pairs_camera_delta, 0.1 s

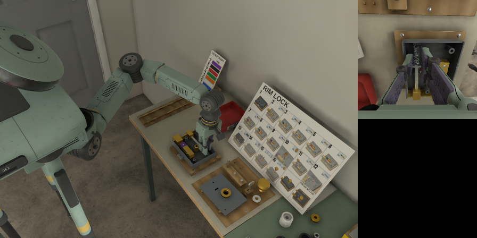R 110 116 1346, -3 73 68, -83 36 -42, 16. Base. Camera 1106, -1 -70 -72

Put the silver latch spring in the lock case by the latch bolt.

position x=+0 y=-2 z=-3 rotation rx=+1.7 ry=+1.5 rz=-1.4 | base forward=+0 left=+0 turn_left=+0.0
